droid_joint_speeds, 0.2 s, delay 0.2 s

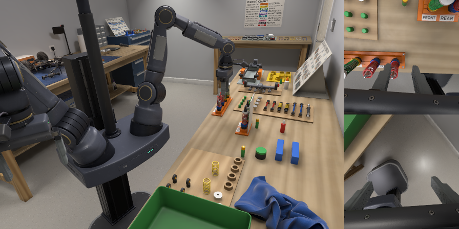R joints -26 -12 -34 100 -26 87 16, 310 -378 255, 0 1 -100, -39 -92 -1, 110. L joints 18 1 -30 101 -14 63 -29, 269 512 146, 0 1 -100, 25 -97 -1, 39. Torso joints 504. Base. Camera 854 -449 589, -64 62 -45, 72 69 -7

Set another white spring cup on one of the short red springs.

[0.00, 0.00, 0.00, 0.00, 0.00, 0.00, 0.00, 0.00, -0.37, 0.02, 0.38, 0.21, -0.17, 0.00, 0.71, 0.65, 0.000, 0.000, 0.000, 0.00]
